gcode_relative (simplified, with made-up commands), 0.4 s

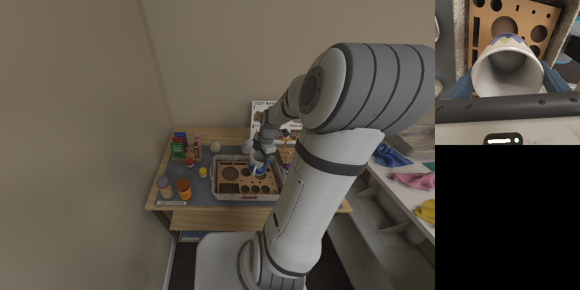R 451 -70 213, -1 -1 -100, -97 -25 1, 93. Base. Camera 6 148 748, 71 -2 -70, -3 -100 0

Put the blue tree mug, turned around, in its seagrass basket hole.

G91 G1 X10.7 Y54.3 Z-14.3 A0.1 B0.0 C-25.8 S83.0
